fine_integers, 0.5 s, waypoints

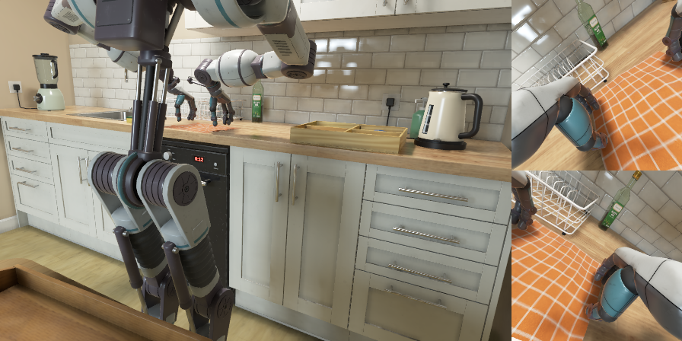R 656 273 953, 1 -1 -100, 100 -10 1, 58, tips 21 18 153, 30 97 155, 6 97 155. L 692 516 953, 0 1 -100, -99 14 0, 58, tips 21 -19 153, 30 -97 154, 5 -97 155. Base. Camera -654 -606 1128, 86 45 -25, 47 -88 3
65600,27258,95322,23189,20993,-17,5840,2104,1839,15301,2970,9690,15483,557,9748,15452,69244,51563,95333,-20531,23684,116,5795,2148,-1883,15317,3011,-9742,15446,543,-9694,15456,0,0,0

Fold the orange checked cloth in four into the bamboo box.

65831,27272,93033,23191,20996,-24,5853,2125,1880,15381,2966,9697,15480,552,9755,15447,69110,51619,93053,-20533,23688,123,5826,2167,-1885,15317,3006,-9757,15446,547,-9701,15451,-13,-2,-1
